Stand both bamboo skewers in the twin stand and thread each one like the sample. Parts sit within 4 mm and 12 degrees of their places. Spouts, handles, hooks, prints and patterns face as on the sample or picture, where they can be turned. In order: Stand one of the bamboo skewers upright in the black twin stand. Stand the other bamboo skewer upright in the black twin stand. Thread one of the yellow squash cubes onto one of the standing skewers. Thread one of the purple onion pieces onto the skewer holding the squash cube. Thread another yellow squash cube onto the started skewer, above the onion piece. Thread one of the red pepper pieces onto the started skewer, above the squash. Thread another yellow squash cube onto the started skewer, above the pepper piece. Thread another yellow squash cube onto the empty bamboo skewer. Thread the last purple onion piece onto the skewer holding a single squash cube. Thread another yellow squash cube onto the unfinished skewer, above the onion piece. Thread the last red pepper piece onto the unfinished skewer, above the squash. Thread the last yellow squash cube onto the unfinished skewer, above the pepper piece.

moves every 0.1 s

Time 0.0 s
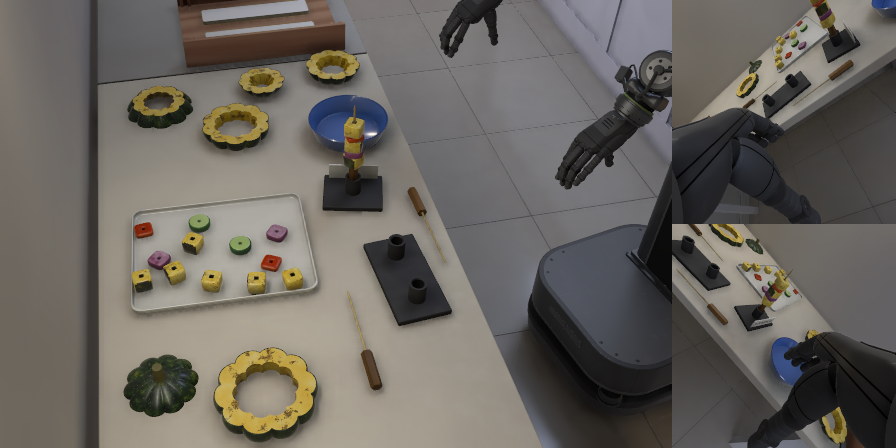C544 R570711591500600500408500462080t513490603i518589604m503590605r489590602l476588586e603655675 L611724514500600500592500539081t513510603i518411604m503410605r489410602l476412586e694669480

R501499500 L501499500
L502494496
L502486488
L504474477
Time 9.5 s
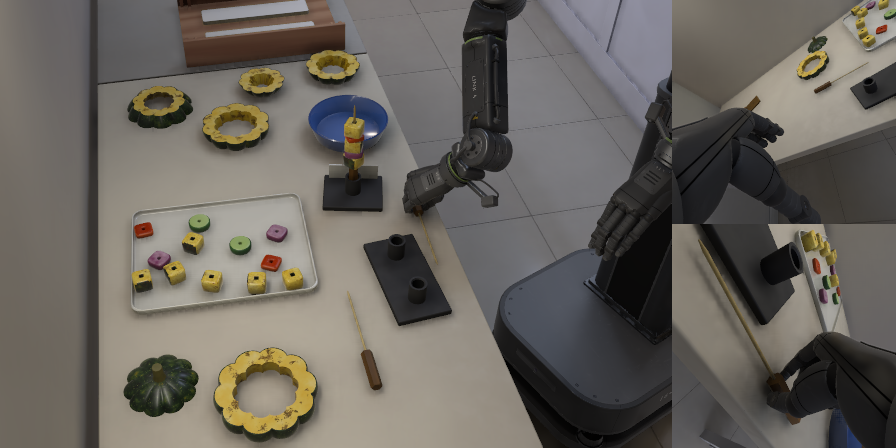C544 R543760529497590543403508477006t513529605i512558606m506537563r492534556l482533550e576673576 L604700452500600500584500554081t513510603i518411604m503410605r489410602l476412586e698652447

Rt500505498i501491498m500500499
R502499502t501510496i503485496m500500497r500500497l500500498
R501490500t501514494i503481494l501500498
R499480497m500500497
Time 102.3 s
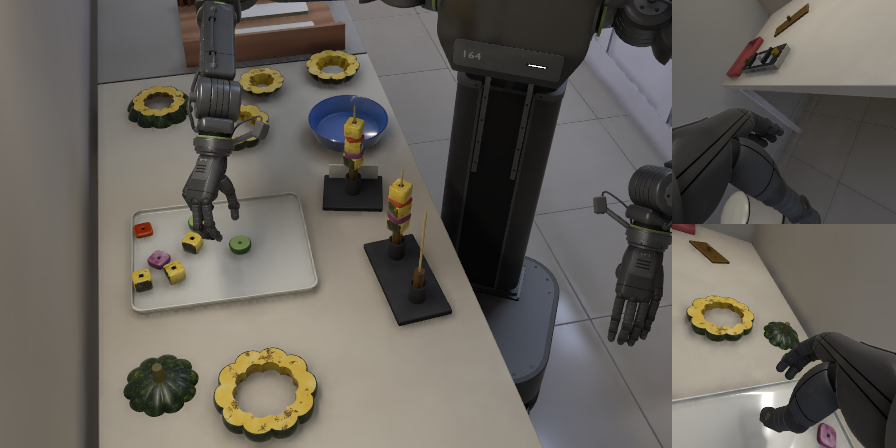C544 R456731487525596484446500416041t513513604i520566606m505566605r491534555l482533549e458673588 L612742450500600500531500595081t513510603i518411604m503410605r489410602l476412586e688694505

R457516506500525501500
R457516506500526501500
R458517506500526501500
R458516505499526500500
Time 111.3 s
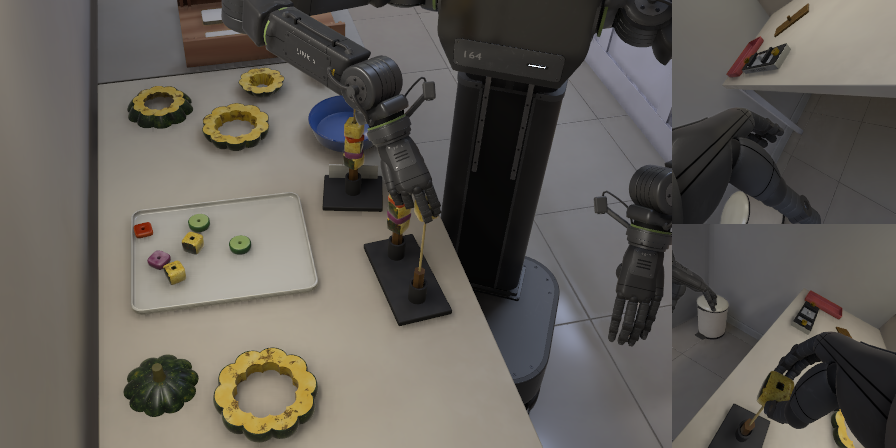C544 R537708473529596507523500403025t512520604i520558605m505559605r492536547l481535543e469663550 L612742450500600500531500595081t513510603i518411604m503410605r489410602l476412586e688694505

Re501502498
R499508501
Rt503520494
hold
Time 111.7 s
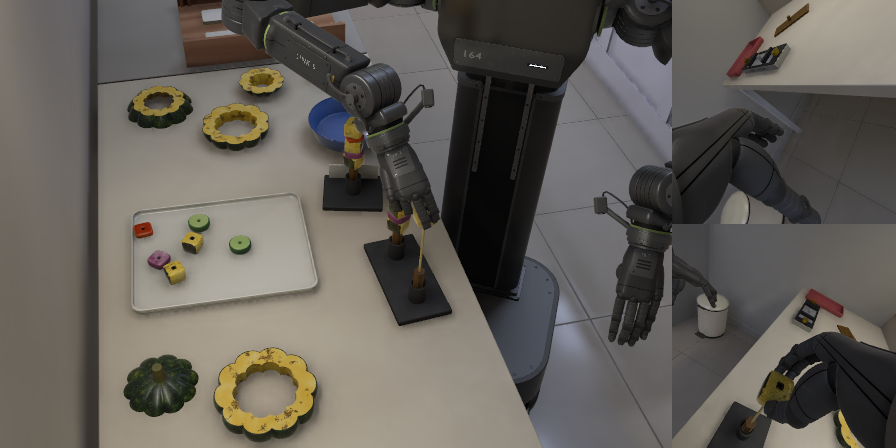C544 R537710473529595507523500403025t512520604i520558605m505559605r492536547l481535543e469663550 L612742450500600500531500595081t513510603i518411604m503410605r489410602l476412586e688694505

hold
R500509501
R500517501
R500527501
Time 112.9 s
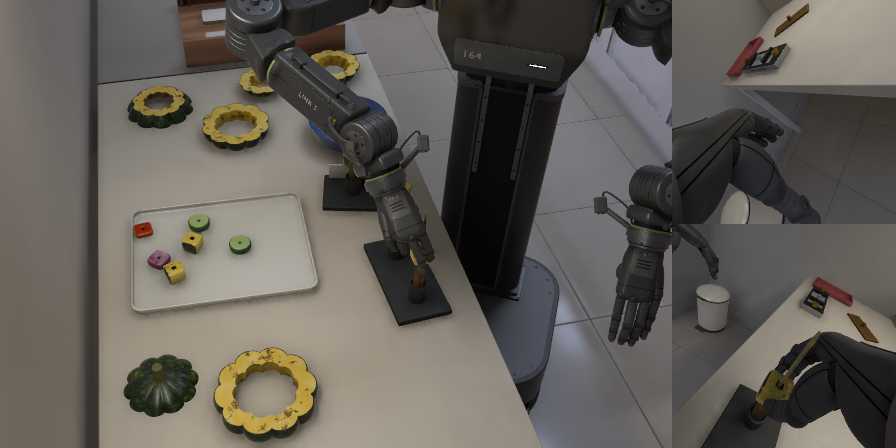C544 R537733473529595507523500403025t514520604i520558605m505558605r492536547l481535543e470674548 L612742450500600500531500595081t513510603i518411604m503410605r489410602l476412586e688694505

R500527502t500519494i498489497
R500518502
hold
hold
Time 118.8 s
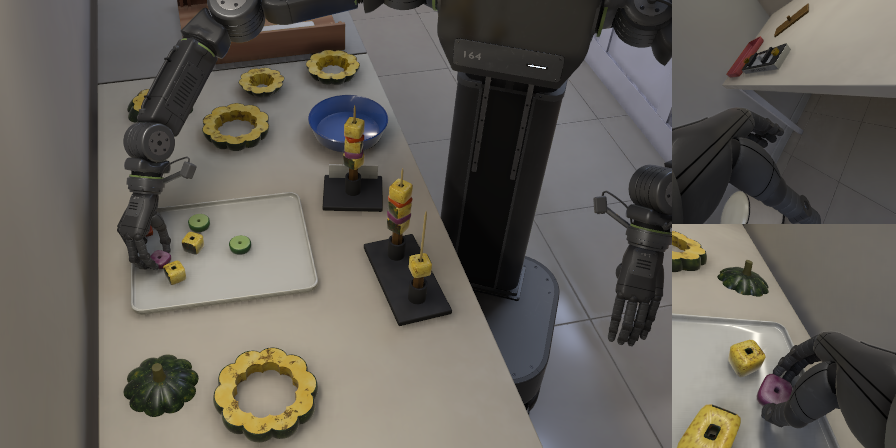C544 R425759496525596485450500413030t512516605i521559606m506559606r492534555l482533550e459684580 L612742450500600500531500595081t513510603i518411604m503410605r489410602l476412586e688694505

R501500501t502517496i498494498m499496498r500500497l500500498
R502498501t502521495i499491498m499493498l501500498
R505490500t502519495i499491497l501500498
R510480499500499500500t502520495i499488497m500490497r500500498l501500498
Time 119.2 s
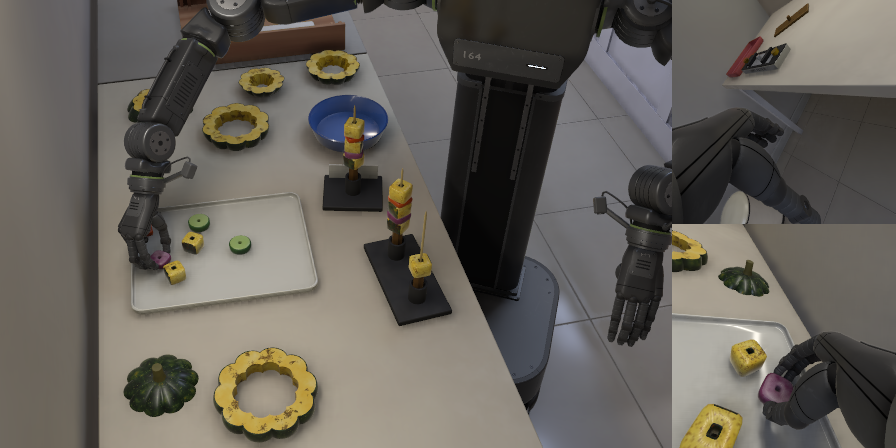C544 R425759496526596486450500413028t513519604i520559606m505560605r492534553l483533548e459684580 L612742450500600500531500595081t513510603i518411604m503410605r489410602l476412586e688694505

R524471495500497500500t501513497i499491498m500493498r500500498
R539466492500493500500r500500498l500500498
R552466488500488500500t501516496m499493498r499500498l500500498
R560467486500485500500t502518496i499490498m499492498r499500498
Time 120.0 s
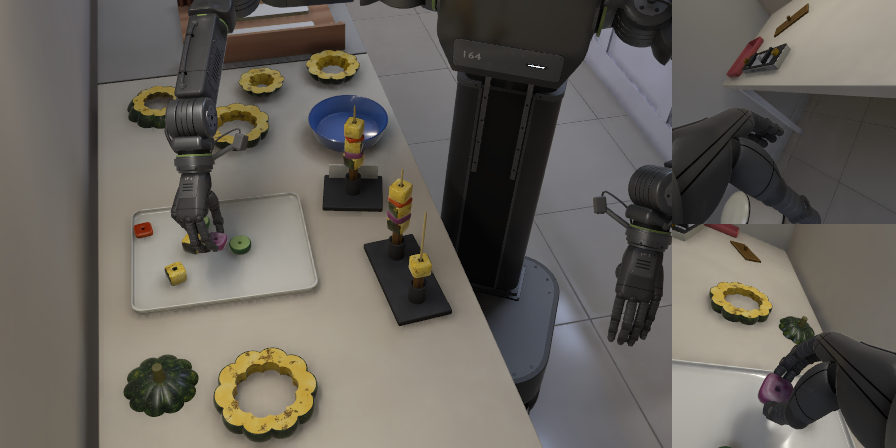C544 R455739489527596492473500404028t512519604i520559605m506559605r492535548l482534543e458674585 L612742450500600500531500595081t513510603i518411604m503410605r489410602l476412586e688694505

R564468484500481499500
R563468484500481499500
R563467484500481500500r500501499
R563468484500481500500
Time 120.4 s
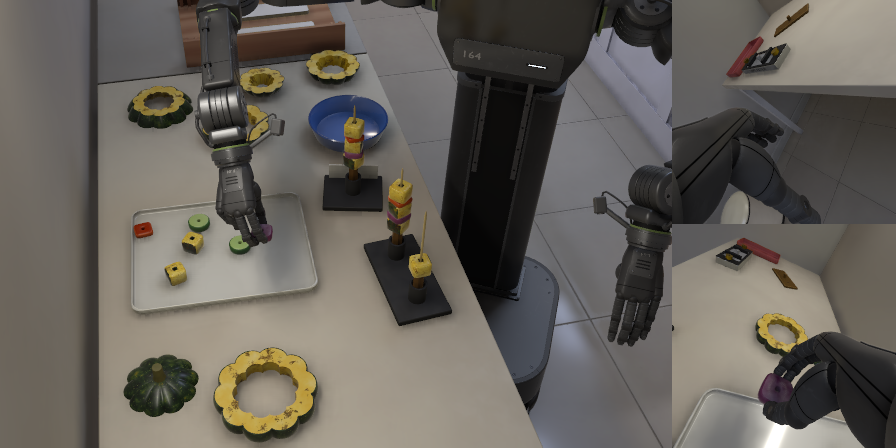C544 R475730484529596498494500400028t512519604i520559605m506559605r492535547l482535543e458672580 L612742450500600500531500595081t513510603i518411604m503410605r489410602l476412586e688694505

R563467484500482500500e505488471
R563468484500482499500e507485468
R564468484500482499500
R564469484500481499500
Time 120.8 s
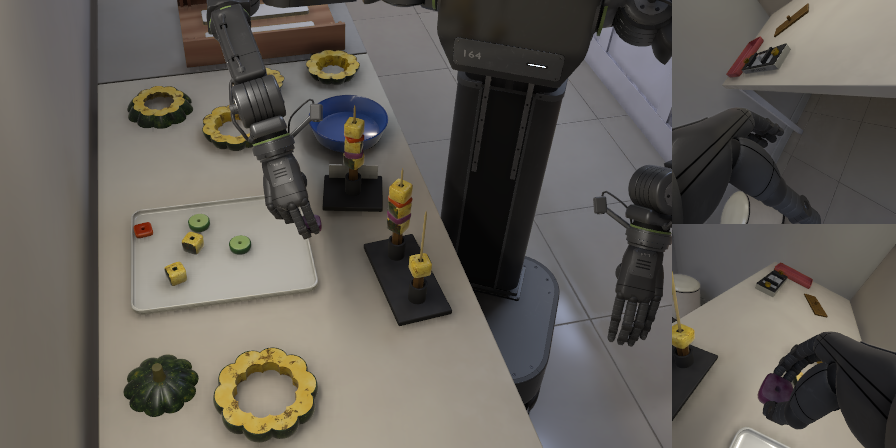C544 R495719478529596504514500401028t512519604i520559605m506559605r492536547l482535543e460668571 L612742450500600500531500595081t513510603i518411604m503410605r489410602l476412586e688694505

R564469485500481500500t502517496i499491498m499492498
R563469485500481500500t501515497i499492498m499493498
R561470486500483500500t501514497m499494498e519486459
R557472486500484499500m500494498e520486462
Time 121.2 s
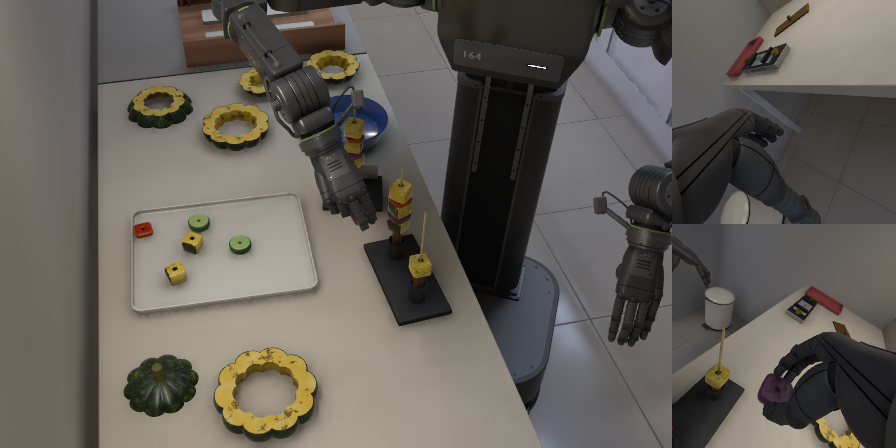C544 R513711473527596510532501405028t512518604i520559605m505559605r492536547l482535543e465664558 L612742449500600500531500595081t513510603i518411604m503410605r489410602l476412586e688694505

R547477489499487499500
R536482492499489499500
R522489496
hold
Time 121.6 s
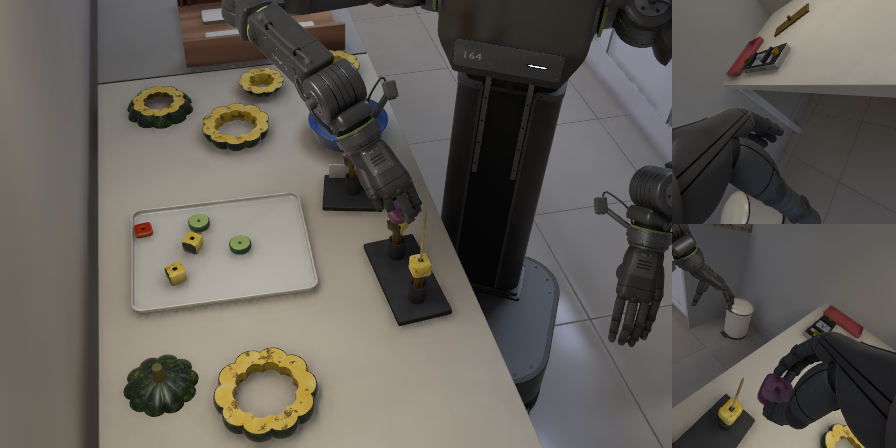C544 R529703469526596513547500412028t512518604i520559605m505559605r492536547l482535543e470661549 L612742449500600500531500595081t513510603i518411604m503410605r489410602l476412586e688694505

R503498501500499500500
hold
hold
hold
R505500503t502521494i499489497m500491497
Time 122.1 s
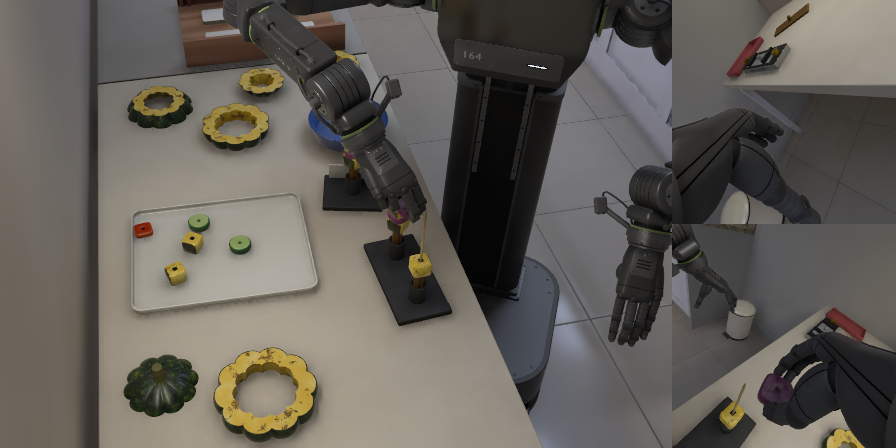C544 R530703469526596514547500412028t512518604i520559605m505559605r492536547l482535543e470661549 L612742449500600500531500595081t513510603i518411604m503410605r489410602l476412586e688694505

R511500506t503523493i498488497m500490497
R517501509t503524492i498487496m499489496
R519502511
R517503510t503523493
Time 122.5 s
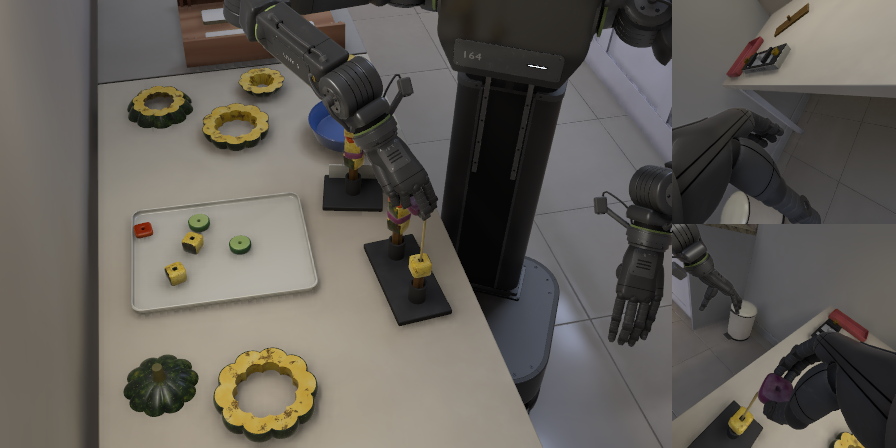C544 R535704472526596514547500412027t512519604i520559605m505559605r492536547l482535543e471660548 L612742450500600500531500595081t513510603i518411604m503410605r489410602l476412586e688694505

R513504508
R508505505
R504507503
R502508502
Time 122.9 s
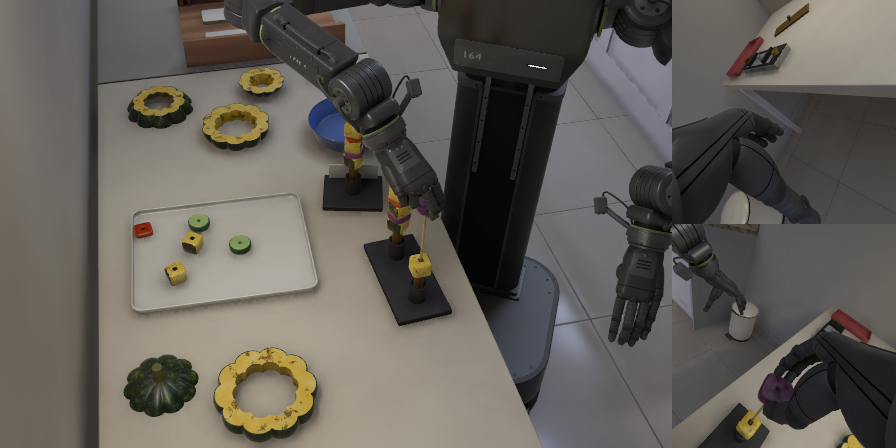C544 R537705473526596514547500412027t513519604i520558605m505559605r492536547l482535543e471660548 L612742449500600500531500595081t513510603i518411604m503410605r489410602l476412586e688694505

R501510502
R500510502
R500509501
R499509501
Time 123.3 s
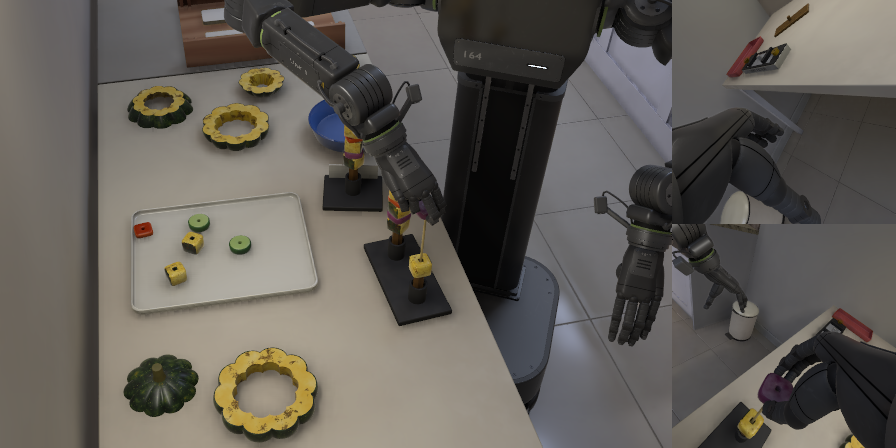C544 R537708473526596513547500412027t513519604i520558605m505558604r492536547l482535543e471661548 L612742450500600500531500595081t513510603i518411604m503410605r489410602l476412586e688694505

R499511501t501527491i498485496m500488496
R499512501t501530489i498484495m500487495
R499514501t501533487i498482494m500486495
R499516501
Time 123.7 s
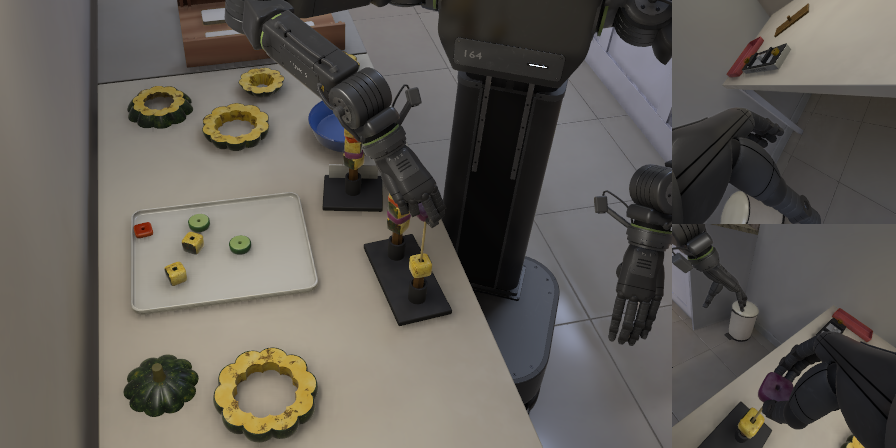C544 R537709473526596513547499412026t514519604i520558605m505558604r492536547l482535543e471662548 L613742450500600500531500595081t513510603i518411604m503410605r489410602l476412586e688694505

R499516501t502532488i498482495m499485495
R499514501m499485495
hold
hold
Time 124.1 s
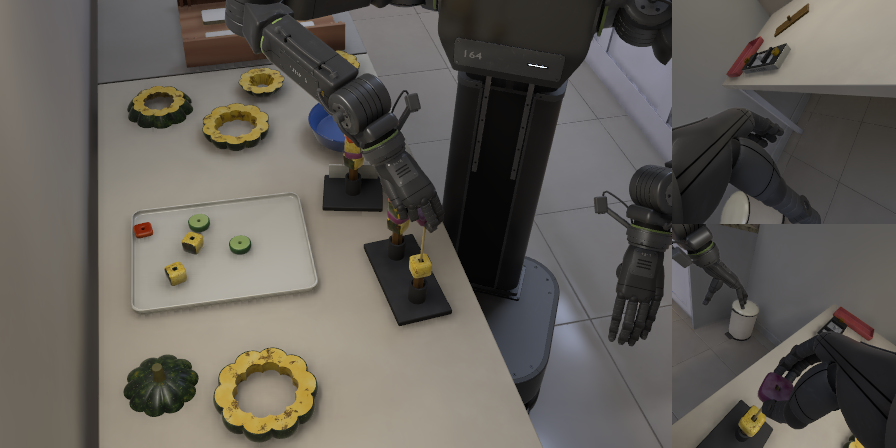C544 R537712473526596513547499412026t514519604i520558605m505558604r492536547l482535543e471663547 L612742450500600500531500595081t513510603i518411604m503410605r489410602l476412586e688694505

hold
hold
R500512501
R500518501e500504499
R499523502e501507497
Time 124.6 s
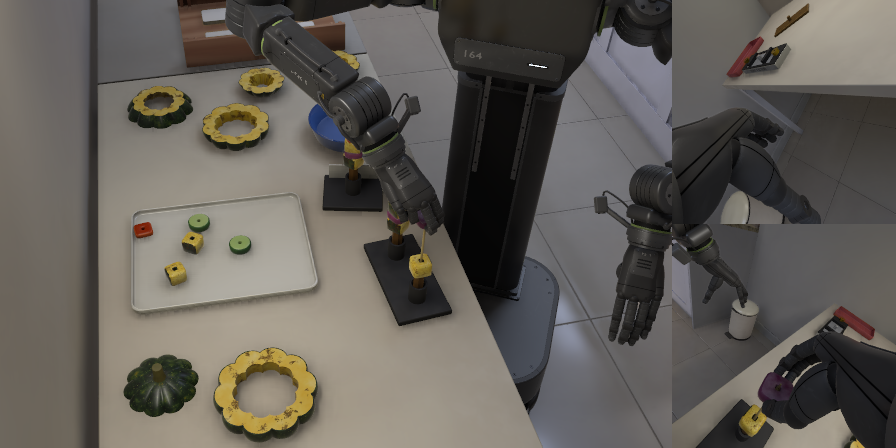C544 R537713473526596513547499412026t514519604i520558605m505558604r492536547l482535543e471664547 L613742450500600500531500595081t513510603i518411604m503410605r489410602l476412586e688694505

R499524502e501508497
R499525502e501509497
R499525502e501510497
R500525501e501510497
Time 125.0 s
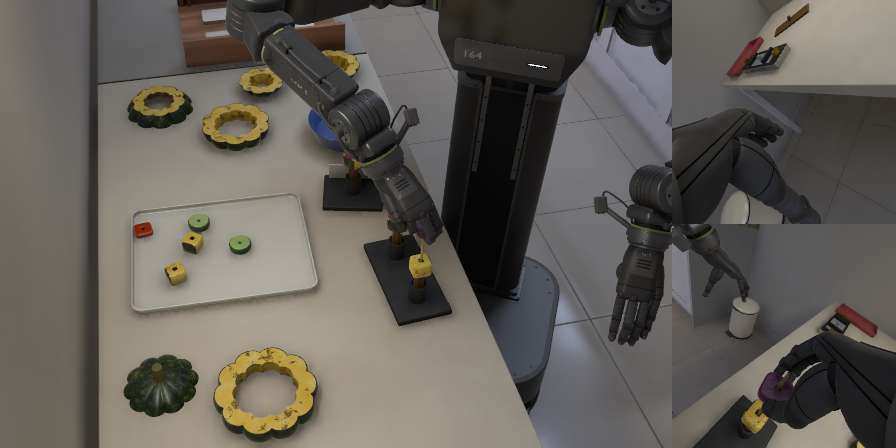C544 R537719473526596513547499412026t514519604i520558605m505558604r492536547l482535543e471665547 L613742450500600500531500595081t513510603i518411604m503410605r489410602l476412586e688694505

R500525502e501510497
R500525502e501511497
R499526502e502510496
R499526502
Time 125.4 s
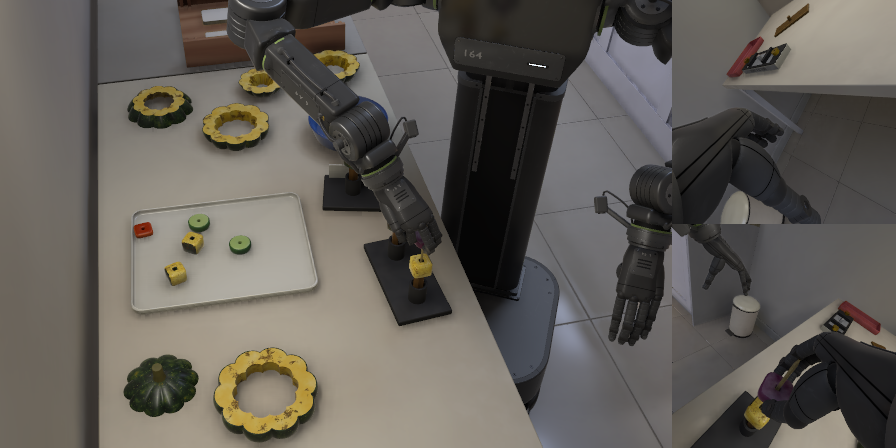C544 R537724473526596513547499412026t514519604i520558605m505558604r492536547l482535543e471668546 L613742450500600500531500595081t513510603i518411604m503410605r489410602l476412586e688694505

R499525502
R499525502
R499525502
R499525501
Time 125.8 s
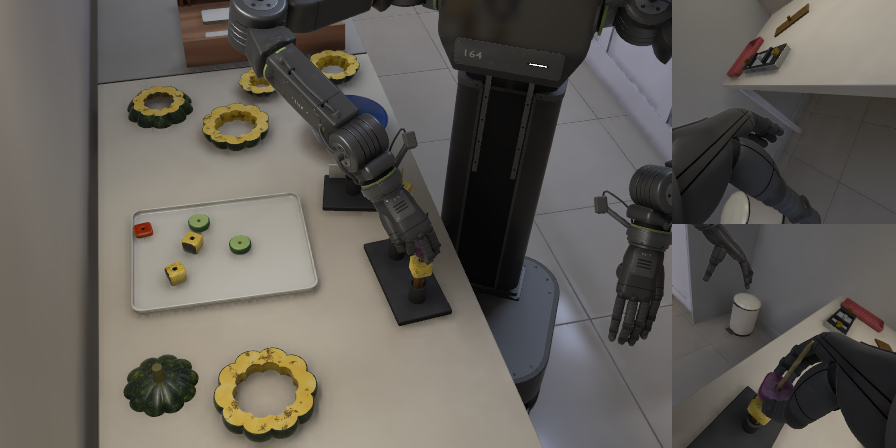C544 R537730473526596513547499412026t514519604i520558605m505558604r492536547l482535543e471670545 L613742450500600500531500595081t513510603i518411604m503410605r489410602l476412586e688694505

R499525501
R499523502
R499520502
R499516502
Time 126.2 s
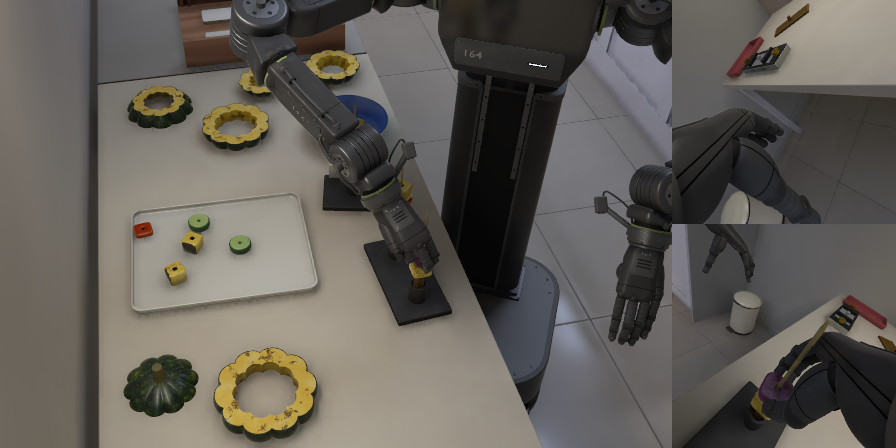C544 R537734473526596513547499412026t514519604i520558605m505558604r492536547l482535543e472673545 L613742450500600500531500595081t513510603i518411604m503410605r489410602l476412586e688694505

hold
hold
hold
R500504502
R500501502
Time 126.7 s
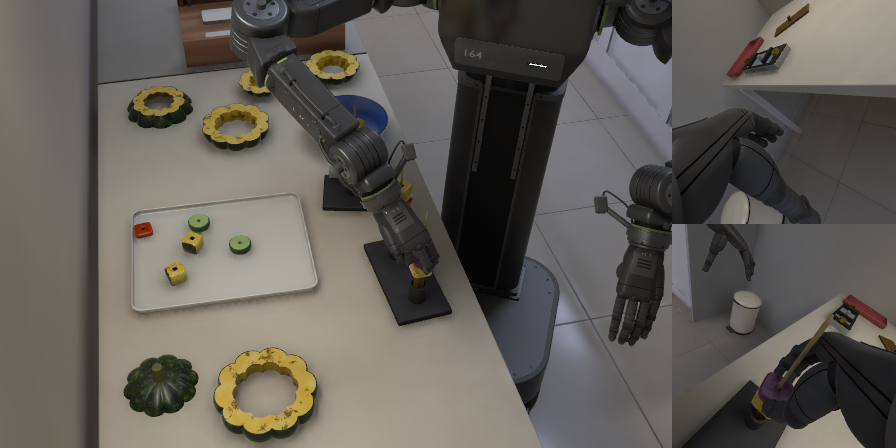C544 R537735473526596513547499412026t514519604i520558605m505558604r492536547l482535543e472673545 L613742450500600500531500595081t513510603i518411604m503410605r489410602l476412586e688694505

R500501502
R500501502
hold
hold
R500501502t501517496i499491498m500493498
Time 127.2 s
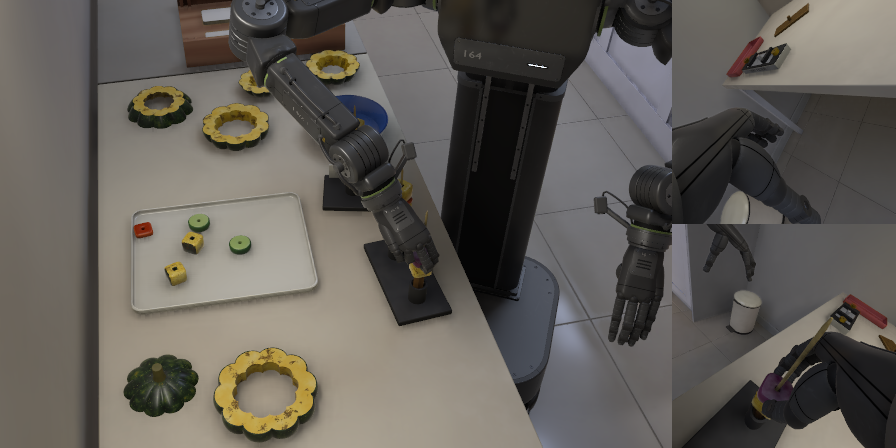C544 R537734473526596514547500412026t514519604i520558605m504558604r492536547l482535543e472673545 L612742449500600500531500595081t513510603i518411604m503410605r489410602l476412586e688694505

R500500501t501500500i500499500m500499500
R500499501t500499500i500501500m500501500
R499499501t500499500i500502500m500502500
R499498501i500502500m500502500
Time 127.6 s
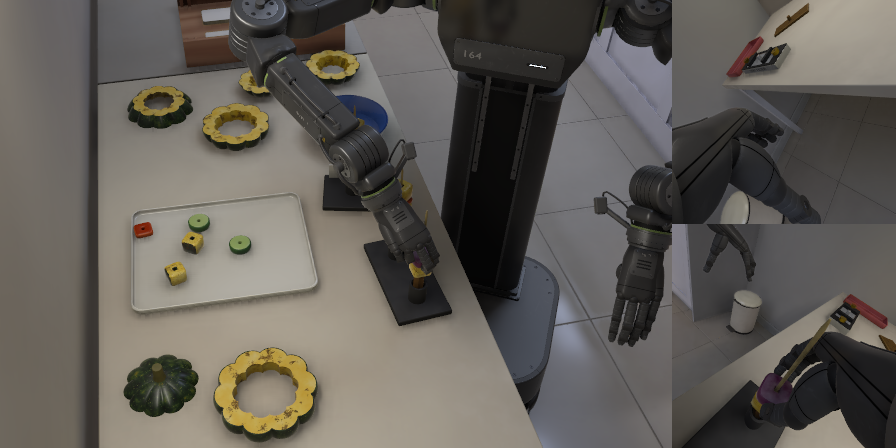C544 R537734473526596514547500412032t514515605i520560606m505560605r492536547l482535543e472673545 L612742449500600500531500595081t513510603i518411604m503410605r489410602l476412586e688694505

R498497501t500499500i500502500m500502500
R494492502t499493499i500508499m500509500r500500502l500500502
R485488504500501500500r500499503l500499503
R468490510500504500500t499496500i500505500m501506500r500498506l500498505e487496522
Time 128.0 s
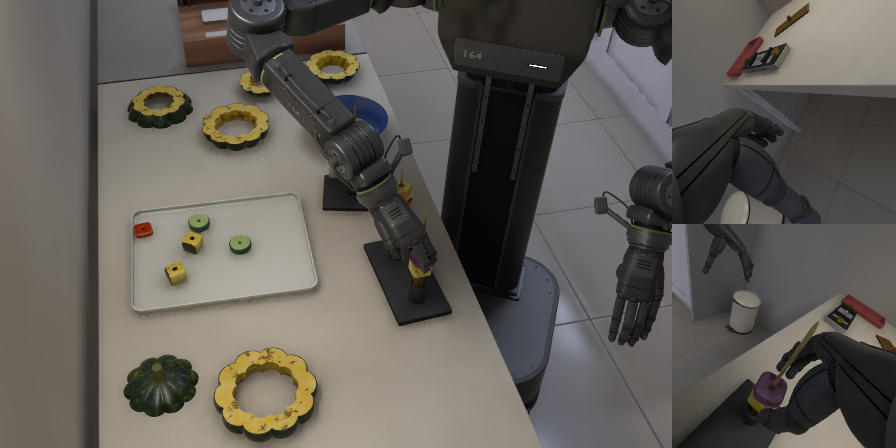C544 R535732473526596514547500412045t513510604i520568605m505568605r492535549l482534545e471672546 L612742449500600500531500595081t513510603i518411604m503410605r489410602l476412586e688693505

R452496517500507500500m501501500e480496535
R440504523500512500500r500500503l500500503
R436511527500515500500t500501500r500500502l501500501
R434515528500518500500r500500502l501500501
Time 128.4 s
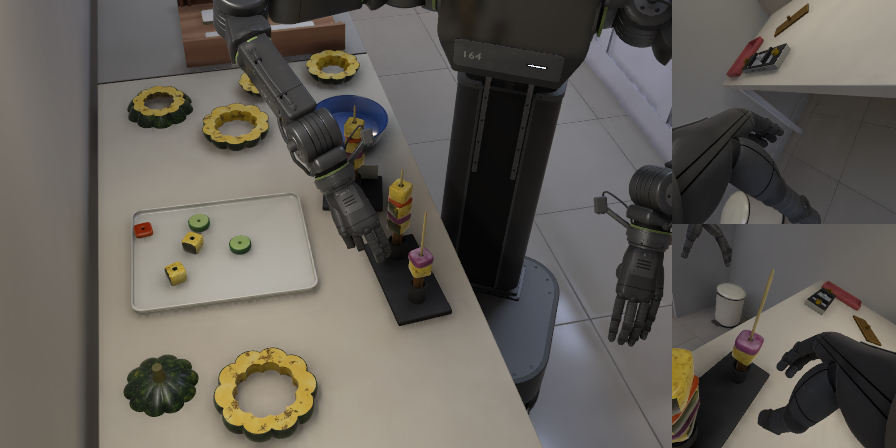C544 R516733480527596510535500406046t513510604i520568606m506568605r492534554l482533548e464672559 L612742450500600500532500595081t513510603i518411604m503410605r489410602l476412586e688694505

R434517529500519500500l500500501
R433515527500520500500l500500501
R432513527500520500500r500500501e490503548
R431511525501520500500
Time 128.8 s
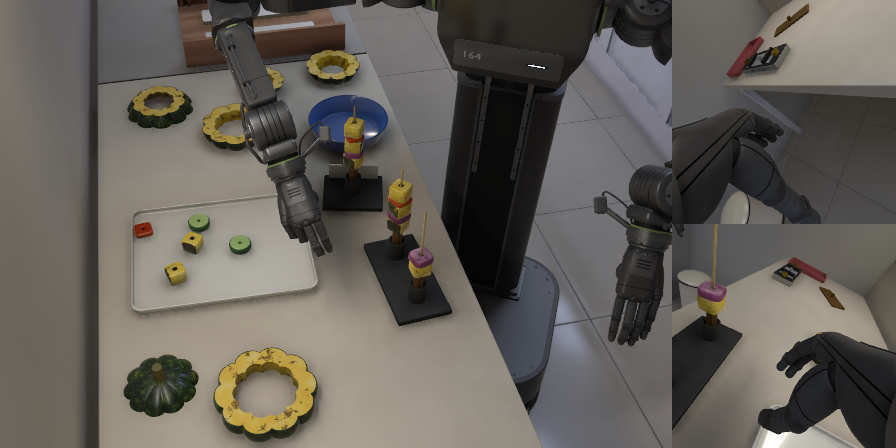C544 R494738488529596503513499401045t513510604i520568606m506568605r492534555l482533550e459674576 L612742450500600500531500595081t513510603i518411604m503410605r489410602l476412586e688694505

R431509524500519501500
R431507523501519501500
R430505522500520501500
R430504522500520500500
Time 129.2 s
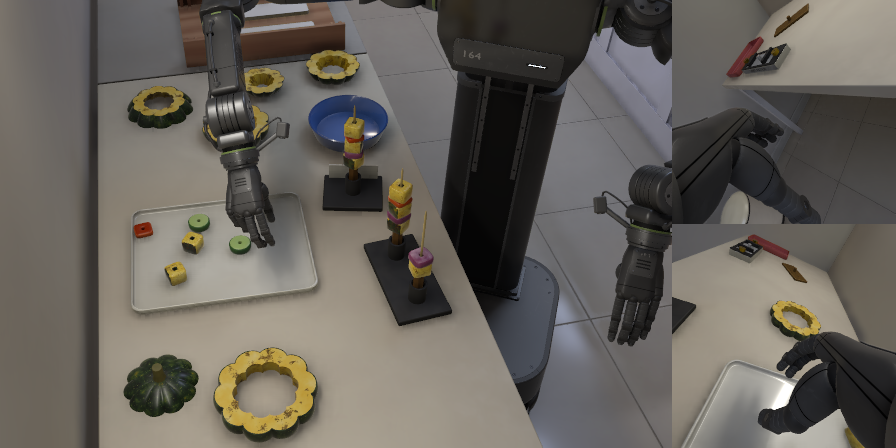C544 R472740495529596497492500400045t513510604i520568606m506568605r492534555l482533550e458675589 L612742450500600500532500595081t513510603i518411604m503410605r489410602l476412586e688694505

R430504522500520500500
R430505523500520500500
R431506524500519501500
R434509525500519501500
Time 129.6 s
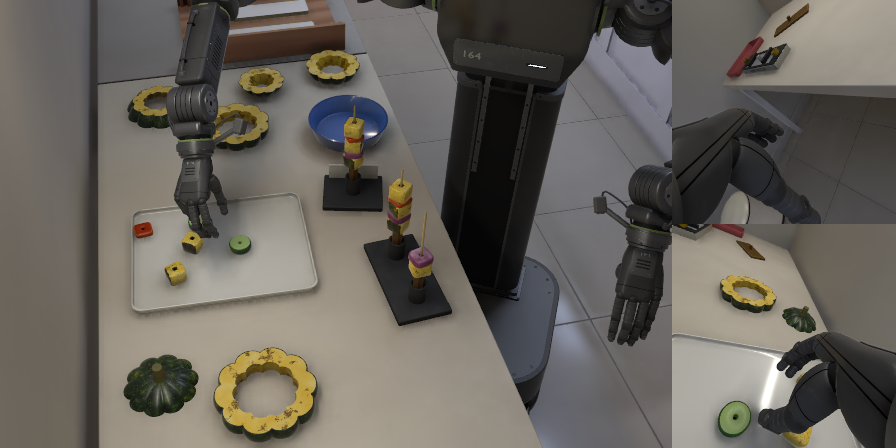C544 R452742501529595492473500404045t513510604i520568606m506568605r492534555l482533550e458676597 L612742450500600500532500595081t513510603i518411604m503410605r489410602l476412586e688694505

R438509524500518501500
R449509520500515501500
R461507516500512501500
R477504510
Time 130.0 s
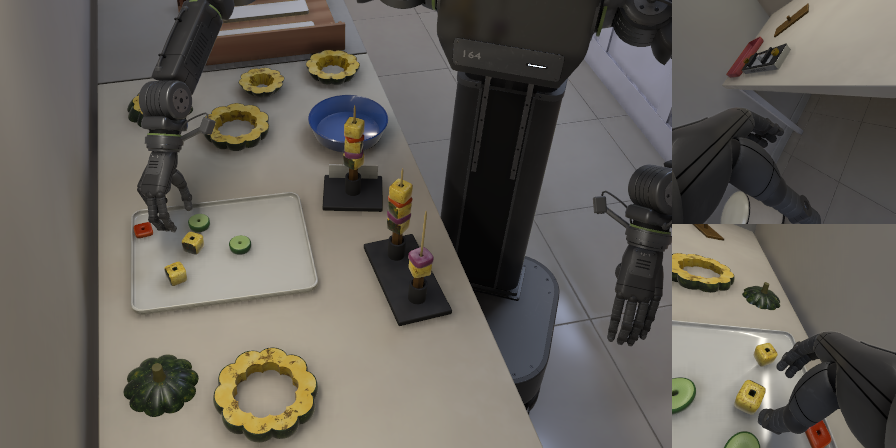C544 R433745508526596486455500411045t513510604i520568606m506568605r492534555l482533550e459676599 L612742450500600500531500595081t513510603i518411604m503410605r489410602l476412586e688694505

hold
hold
hold
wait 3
R502499500
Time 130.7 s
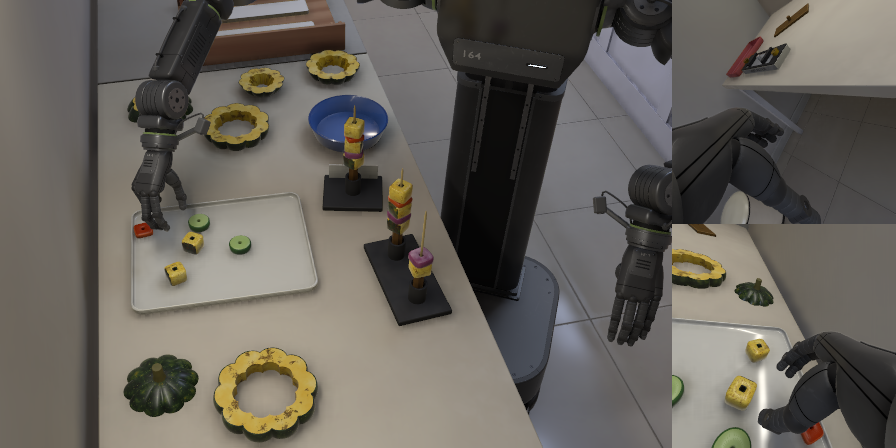C544 R431746509526596486453500411045t513510604i520568606m506568605r492534555l482533550e459676599 L612742450500600500531500595081t513510603i518411604m503410605r489410602l476412586e688694505

hold
hold
hold
R508504497
R515510494
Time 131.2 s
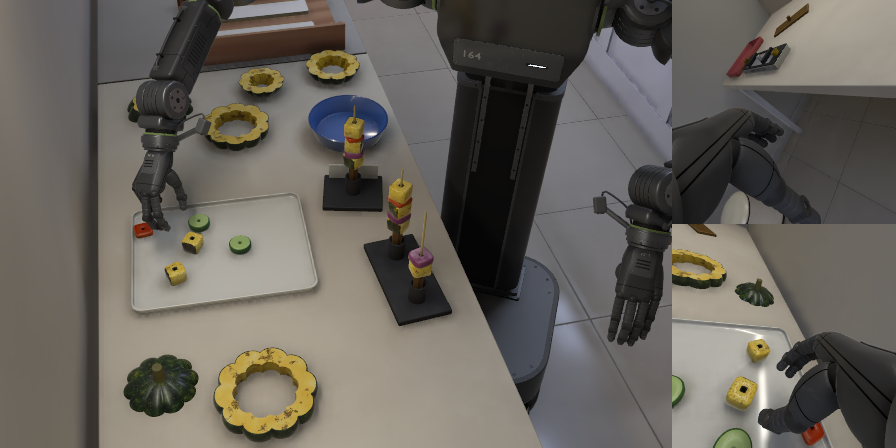C544 R432746509525596486454499411045t513510604i520568606m506568605r492534555l482533550e459676599 L612742450500600500531500595081t513510603i518411604m503410605r489410602l476412586e688694505

R520519491e498500489
R521525491
R517525492
R512522496
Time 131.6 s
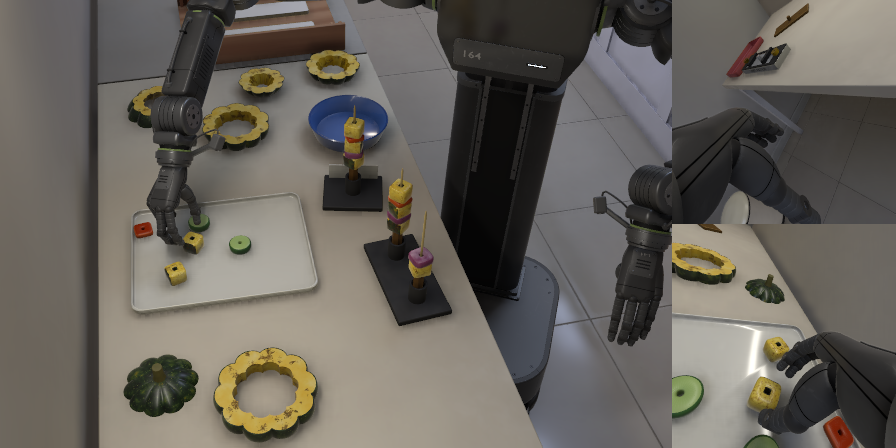C544 R438753506526596486454500411045t513510604i520568606m506568605r492534555l482533550e458677595 L612742450500600500531500595081t513510603i518411604m503410605r489410602l476412586e688694505

R506514498
R503507500
hold
hold
